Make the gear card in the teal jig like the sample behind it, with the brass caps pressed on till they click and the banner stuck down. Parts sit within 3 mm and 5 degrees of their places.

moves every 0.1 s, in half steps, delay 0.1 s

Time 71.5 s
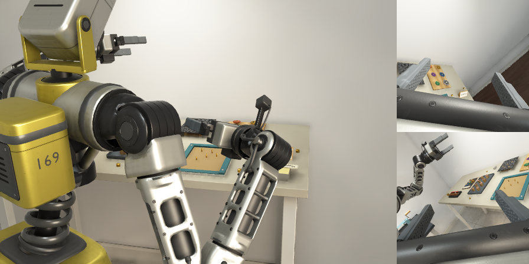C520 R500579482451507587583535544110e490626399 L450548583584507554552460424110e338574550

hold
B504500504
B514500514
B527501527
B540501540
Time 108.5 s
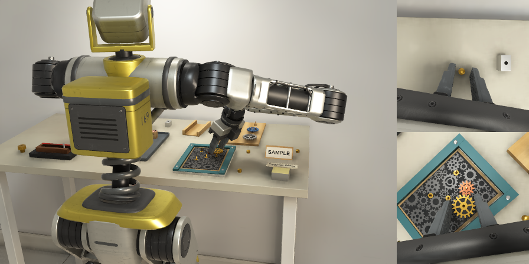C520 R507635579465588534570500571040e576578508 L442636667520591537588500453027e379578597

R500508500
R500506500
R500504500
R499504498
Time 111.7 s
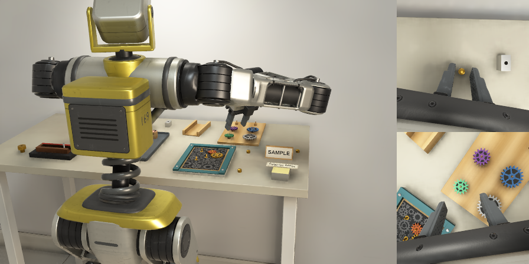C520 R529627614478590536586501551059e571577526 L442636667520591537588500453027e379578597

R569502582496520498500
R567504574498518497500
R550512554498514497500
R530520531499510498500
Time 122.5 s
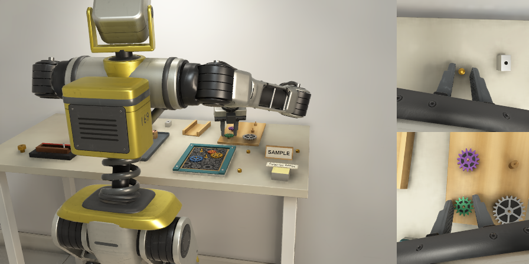C520 R522638620499593536600500503034e561584540 L442636667520591537588500453027e379578597

R499482498
R495468491500506500500
R487462482500512500500
R477470469500522500500
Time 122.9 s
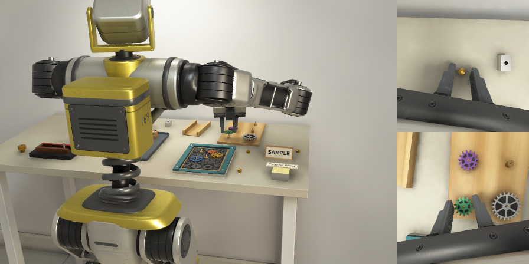C520 R521633619500593536600500500034e562582539 L442636667520591537588500453027e379578597

R469486458500530500500
R465498449500534500500
R466500446500536500500
R468500445500536500500
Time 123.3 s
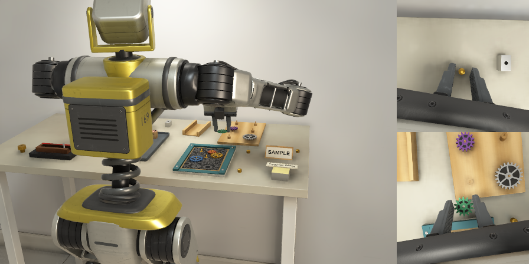C520 R515630609508593535597500478034e562583539 L442636667520591537588500453027e379578597

R469502444498536501500
R471502443498536501500
R472500440500536500500
R474500439499536498500e485508514
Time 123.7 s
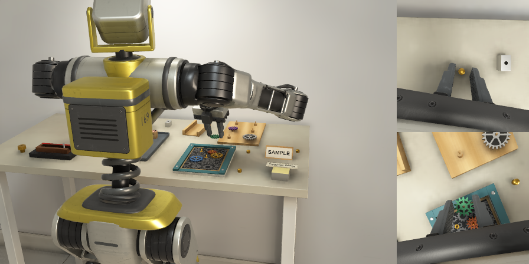C520 R508630596517593532588501452034e560586540 L442636667520591537588500453027e379578597

R476500440498536501500e489494516
R478502439498536501500e492482521
R480506442500534500500e492482521
R485518455500528500500e491486517
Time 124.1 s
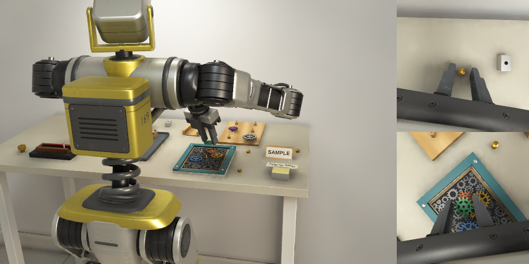C520 R503630583525593526572500431034e557586543 L442636667520591537588500453027e379578597

R491528468498518501500e494492510
R495526484498510501500e500490507
R499516494e500492504
R500508500
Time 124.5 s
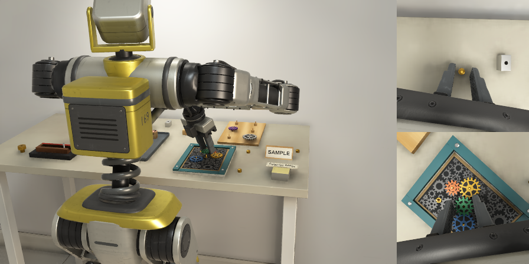C520 R501635577528593523563500423034e556584546 L442636667520591537588500453027e379578597

hold
hold
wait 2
R497502499e499492505
R497506499e498486508
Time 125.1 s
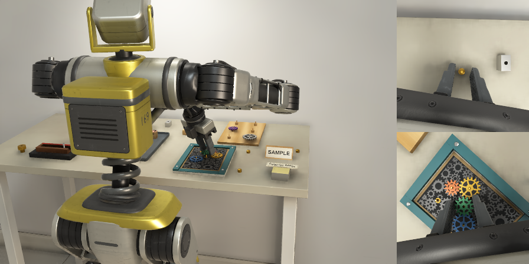C520 R501636577528593523563500423034e556583546 L442636667520591537588500453027e379578597

R497506499e500486507
R500506500e499494503
R500506500e498498501
hold
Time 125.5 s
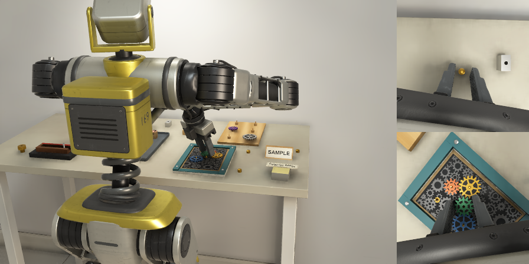C520 R501637577528593523563500423034e556581547 L442636667520591537588500453027e379578597

R500502500
R500504500
R500506500
R500508500
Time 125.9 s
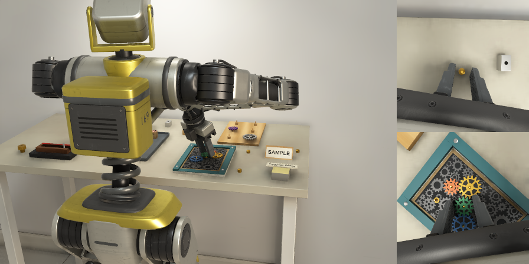C520 R501638577527593523563500423034e556581547 L442636667520591537588500453027e379578597

R500508500
R500506500
hold
hold
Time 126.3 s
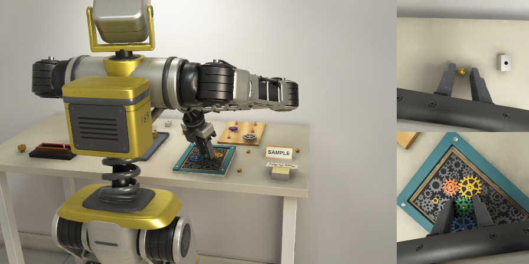C520 R501639577528593523563500423034e556582547 L442636667520591537588500453027e379578597

R500500500500500500510
R500500500500500500505
R500498500
R500492500
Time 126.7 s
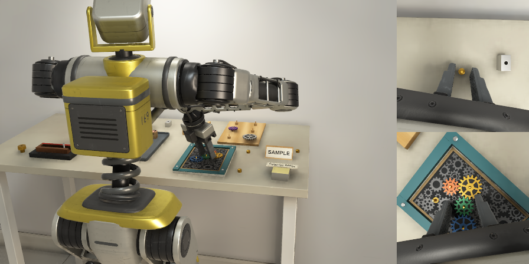C520 R501639577528593523563500423039e556582547 L442636667520591537588500453027e379578597

R501480502
R509464511500496500500
R520454526500490500500
R540464548502482499500
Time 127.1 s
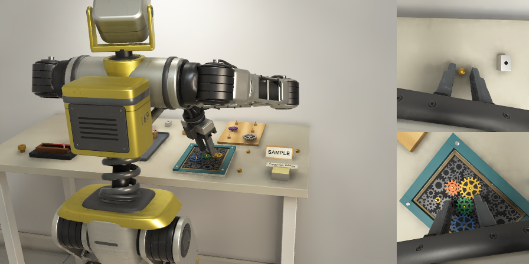C520 R502635578527593523564500423039e557579547 L442636667520591537588500453027e379578597

R558482568502474499527
R571494577502470499500
R575498577502468499500
R578498575502468499500e526474469
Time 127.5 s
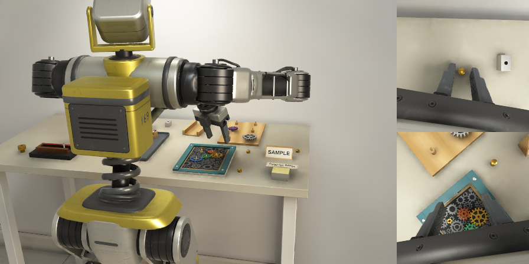C520 R513630591523593528577500436066e563573541 L442636667520591537588500453027e379578597

R581498571503468498500
R582500565503468498500
R579500560502470499500
R565500548502476499500
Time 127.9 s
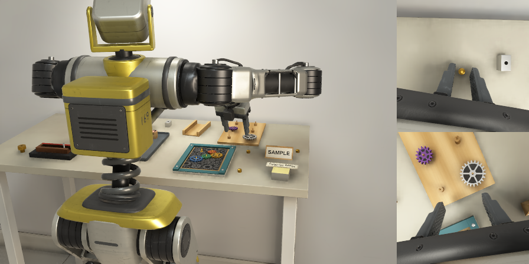C520 R530630607517592534590500456066e569569535 L442636667520591537588500453027e379578597

R547500533502482499500
R524504516
R507506505
R500508500
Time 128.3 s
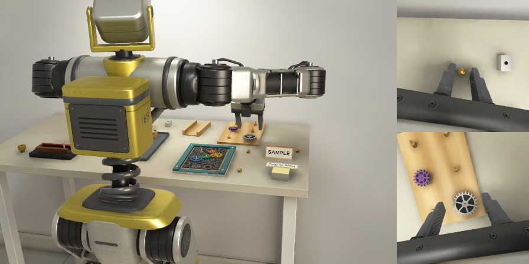C520 R541630615512592537595500468066e570568533 L442636667520591537588500453027e379578597

R499508498
hold
R500502500
hold
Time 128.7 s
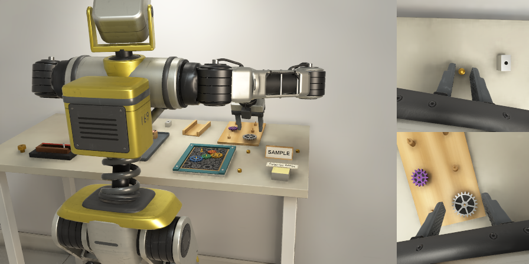C520 R541631615512592537595500468066e570569533 L442636667520591537588500453027e379578597

hold
R499502498
R499506498
R499518498
R500528500
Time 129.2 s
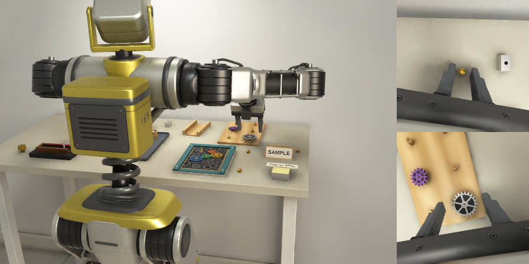C520 R541633615512592537595500468066e570569533 L442636667520591537588500453027e379578597

R500526500
R499518498
R500510500
hold
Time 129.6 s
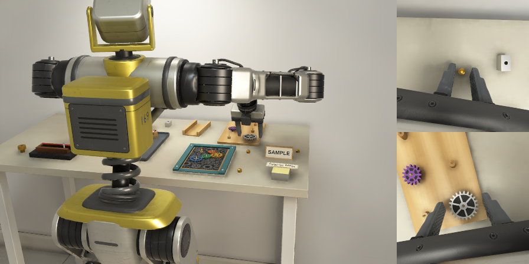C520 R541637614512592537595500468066e569571533 L442636667520591537588500453027e379578597

R498500501
R498498501500500500481
R500498500
hold
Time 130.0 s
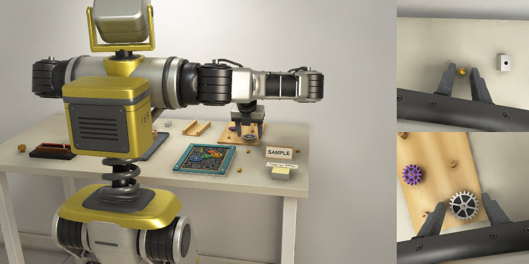C520 R541638615512592537595500468051e569572533 L442636667520591537588500453027e379578597

hold
hold
R500492500500500500493
R497484499500500500504
R488470495500496500500
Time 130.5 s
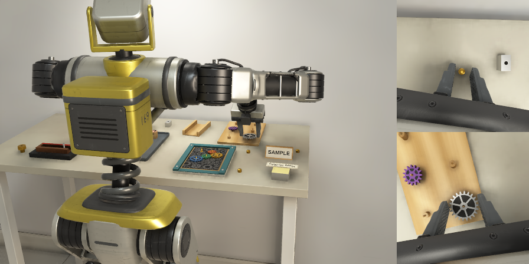C520 R541636615512592537595500468051e569571533 L442636667520591537588500453027e379578597

R474462492500488500500
R452470486500478500500
R434486478500472500500e501490502
R426496472500468500500
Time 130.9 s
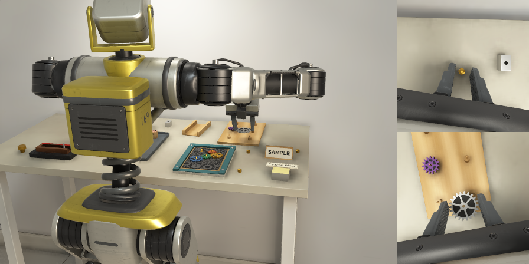C520 R533630612508592538598500479051e570569533 L442636667520591537588500453027e379578597

R423500468500464500500
R423500464500464500500
R424500461500464500500
R426500460498466501500
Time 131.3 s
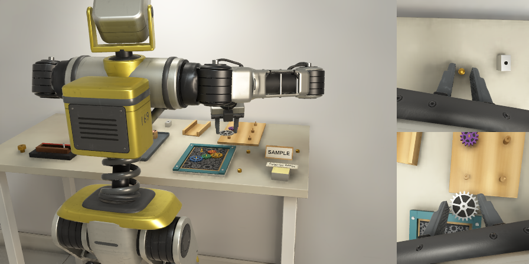C520 R517630604498592539600500505051e569569533 L442636667520591537588500453027e379578597

R429502458498466501500
R432504454500466500500
R437506456500468500500e494502510
R451518464500474500500e493504511
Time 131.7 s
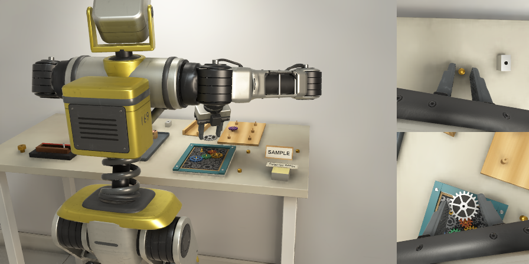C520 R501630595488592537595500531051e568570535 L442636667520591537588500453027e379578597

R468526477500482500500
R486526488
R495516496
R500508500
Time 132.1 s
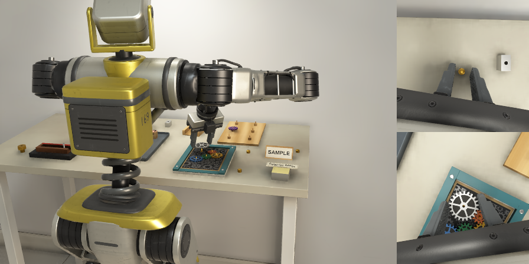C520 R495635590484592536591500541051e567572537 L442636667520591537588500453027e379578597

hold
R500500500
R500500500
hold
R500502500500498500500
R499506498
R499508498
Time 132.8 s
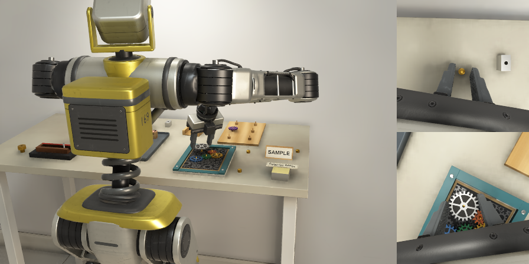C520 R495636590484592536591500541051e567573537 L442636667520591537588500453027e379578597

R500506500
R500504500
R500504500
R500504500
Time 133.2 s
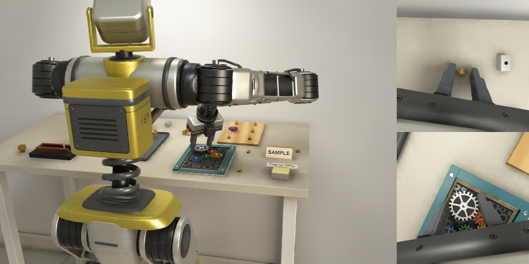C520 R495637590484592536591500542051e567573537 L442636667520591537588500453027e379578597

R500504500
R500506500
R500506500
R500506500
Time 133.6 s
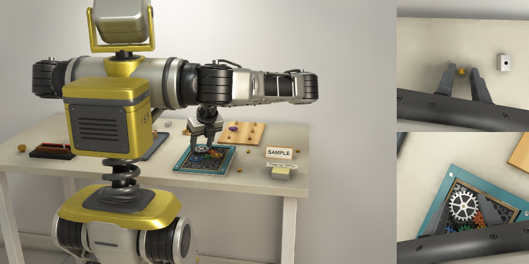C520 R495638590484592536591500542051e566574537 L442636667520591537588500453027e379578597

R500506500
R500506500
hold
hold
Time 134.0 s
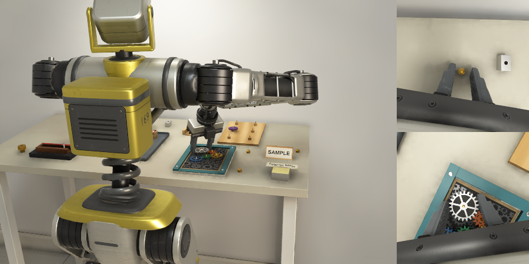C520 R495639590484592536591499542051e566574537 L442636667520591537588500453027e379578597

R500502500 L501502502
R500500500498500501510 L501506502
R500500500498500501505 L501518502
L501528502
L503526501
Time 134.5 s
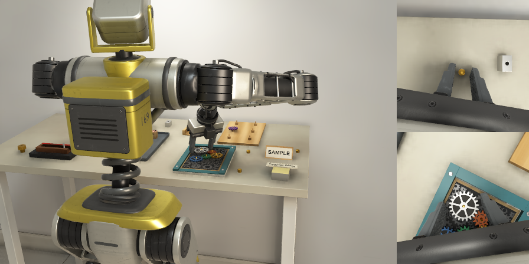C520 R495639590484592535591500542056e566574537 L442638668520591537588500453027e380579597

L503518501
L500510500
hold
hold
